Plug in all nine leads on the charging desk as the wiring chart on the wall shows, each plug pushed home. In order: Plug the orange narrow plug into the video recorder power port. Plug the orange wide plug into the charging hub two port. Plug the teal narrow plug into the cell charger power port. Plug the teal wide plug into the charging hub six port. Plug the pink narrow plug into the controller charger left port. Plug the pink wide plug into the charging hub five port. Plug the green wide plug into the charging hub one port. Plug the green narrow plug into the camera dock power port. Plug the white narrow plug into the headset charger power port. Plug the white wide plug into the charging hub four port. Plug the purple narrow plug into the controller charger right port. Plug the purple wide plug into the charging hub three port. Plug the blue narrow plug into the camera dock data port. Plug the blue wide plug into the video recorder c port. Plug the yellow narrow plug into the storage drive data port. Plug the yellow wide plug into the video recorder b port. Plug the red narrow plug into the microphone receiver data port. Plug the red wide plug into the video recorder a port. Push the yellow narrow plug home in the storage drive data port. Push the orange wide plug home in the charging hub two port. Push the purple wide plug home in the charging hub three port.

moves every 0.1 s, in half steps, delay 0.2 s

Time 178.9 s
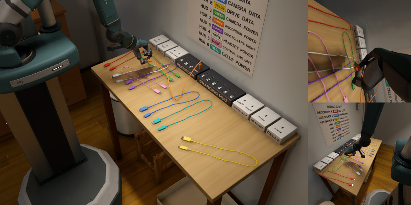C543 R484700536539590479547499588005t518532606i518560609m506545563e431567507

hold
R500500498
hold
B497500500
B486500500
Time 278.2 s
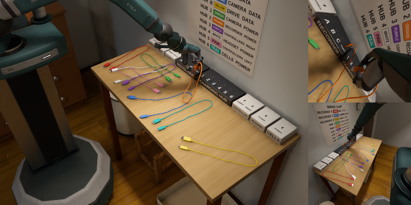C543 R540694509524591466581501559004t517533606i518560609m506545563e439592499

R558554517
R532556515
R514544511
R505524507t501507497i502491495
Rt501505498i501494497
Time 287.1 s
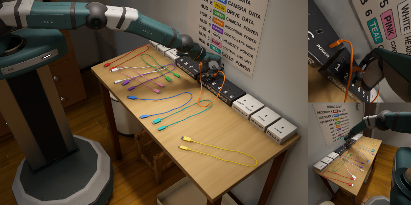C543 R558708513527593473586490550005t518532607i518560608m506544568e442623500

R495504497507504485500t501507496m500500497
R494506499505504489500
R496508501m500501498
R497506503500500500500
R497506505
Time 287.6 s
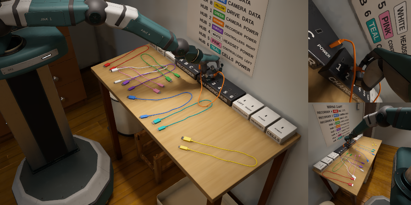C543 R558709513534591476586480547005t517533606i518561608m506544564e442619500

R495506505
R495506505
R494506507500498500500
R492506510
R492506510
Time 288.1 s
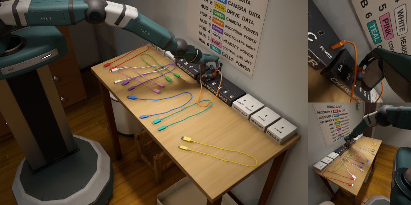C543 R557709514535591476585480548005t517533606i518561608m506545563e442617500

R492508510500498502500
R494508509
R495508505
R497506503
hold
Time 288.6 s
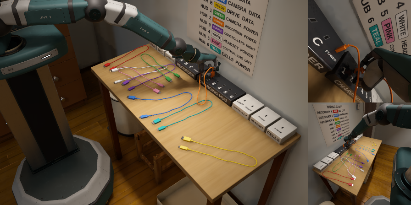C543 R555709516535591477585480549005t517533606i518561608m506545563e442616501

hold
hold
hold
hold
hold
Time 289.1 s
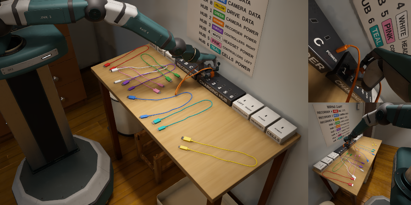C543 R555709516535591477585480549005t517533606i518561608m506545563e442616501

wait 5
R503506505t501509496i502490495
R505506505t502513493i503486492
Rt502515493i503485492
Ri503485491
R501510504
R501514504t503516492i503485491
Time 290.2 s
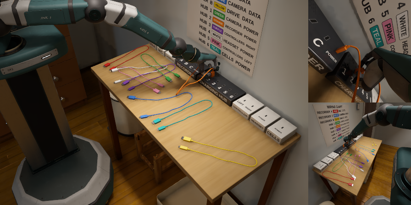C543 R556709517534591477585480549005t517532606i520560608m506545563e442617502

R500518502
R500520502
R498524502
R498526502
R498526502
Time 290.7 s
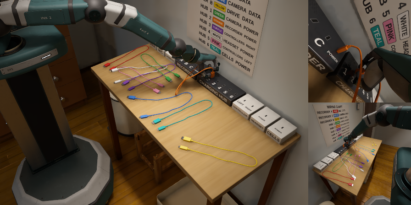C543 R555710517535591477585480549005t516532607i518560608m506545563e442618502

R496528499
R496528499500500502500
hold
hold
R498514502
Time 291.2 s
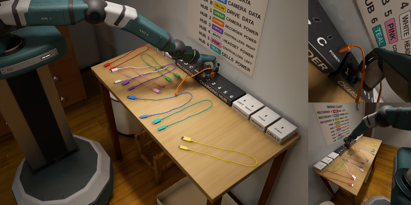C543 R555711517536590477584479549005t515533606i518560608m506545563e442619502

R498502502
R500500502500500502500
hold
hold
R497498503
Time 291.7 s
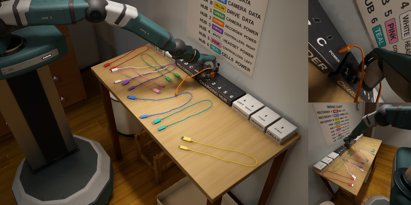C543 R555711517535591476585481550005t515533607i518560609m506545563e442618502

R495496505t504513493i503487492m500500501
R494492511500498500500t503505497i501495496m500499505
R490486516t502498500i499503498m500498508
R488472516500498500500t502495501i499506499m500500507
R491458512500498500500t500494501i499508501m500500504
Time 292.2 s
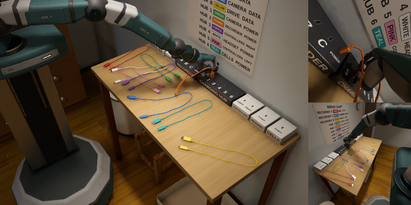C543 R554710519535591477584481550001t517535605i519558606m506544567e442615502

R494446509m500500502
R491436502i499501500m500500503
R467438483498500502500m500500503
R441448460495500503500
R421470448493502503500
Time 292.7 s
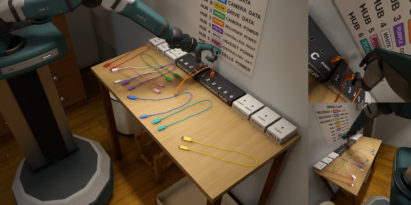C543 R550696519535591477584481551011t518529606i517566607m506544573e440598503

R413494448493502503500
R408510461493500505500
R402514481493496505500
R399512504493492505500
R399512523493488503500
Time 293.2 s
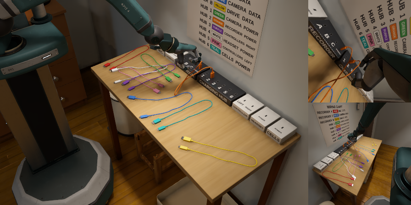C543 R527693509534590472584485553011t518529606i517566608m506544574e433578499

R402512534493486503500
R403512540493484503500
R403512542493484505500
R403510542493482505500
R403510542493482503500
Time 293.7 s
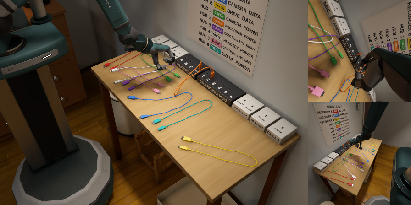C543 R500696518536589471576490564011t518529606i517566608m506544574e427569504

R403512542495482503500
R402510544495480503500
R404510545494480501500
R402510544494478501500
R403510542493476503500
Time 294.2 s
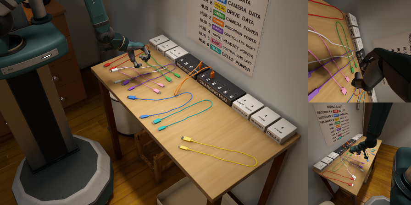C543 R475698529540587473563495577011t518529606i517566608m506544574e422565513

R405510543494476501500
R409510541496476501500
R443508528498484502500
R479504512
R497500503
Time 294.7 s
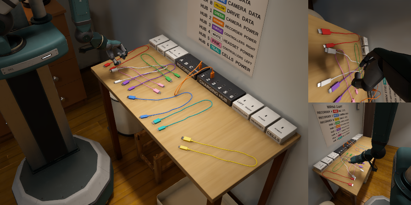C543 R452700538545586477547499588011t518529606i517566608m506544574e417565522

hold
hold
R500500500
B501500500
B506500500
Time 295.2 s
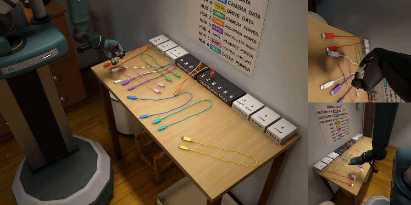C543 R452700539544587477547499588011t518529606i517566608m506544574e417565523

B513500500
B520500500
B526500500
B533500501
B539500501
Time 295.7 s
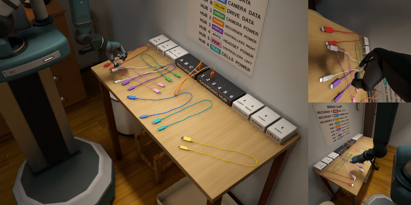C543 R457700532544587477547499588011t518529606i517566608m506544574e421565516

B545500501
B550500501
B554500501
B559500501
B563500501
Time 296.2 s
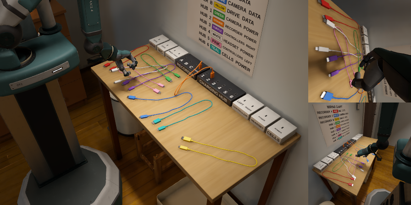C543 R470700512545587477546499589011t518529606i517566608m506544574e435565496

B567500501
B570500501
B572500501
B573500502
B574500502
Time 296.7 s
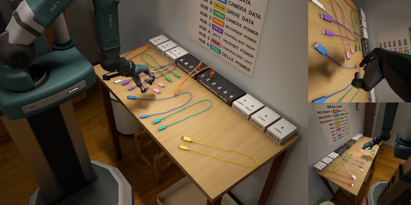C543 R490700482545587477546499589011t518529606i517566608m506544574e455565466

B574500502
B574500501
B572500501
B571500501
B569500501
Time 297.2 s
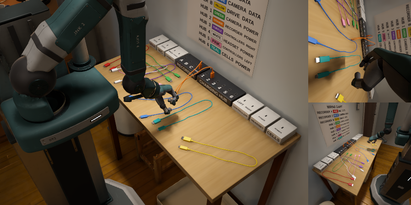C543 R512700450545587478546499589011t518529606i517566608m506544574e477565434

B566500501
B562500501
B558500501
B554500501
B548500501
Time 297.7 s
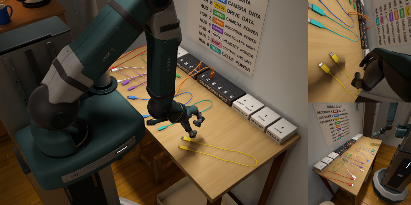C543 R532700422545587478545499589011t518529606i517566608m506544574e497565406

B543500501
B537500501
B532500501
B525500500
B518500500
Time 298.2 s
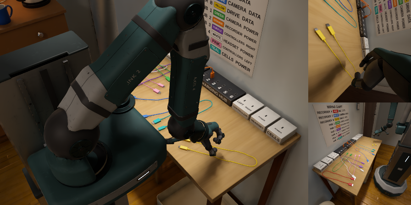C543 R544700404545587478545499589011t518529606i517566608m506544574e509565388

B511500500
B505500501
B501500506
B499500517
B499500531
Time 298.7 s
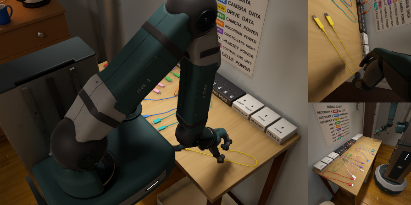C543 R547700401545587478544499590011t518529606i517566608m506544574e512565384

B500500544
R499500502 B500500555
B500500564
B500500570
B500500574
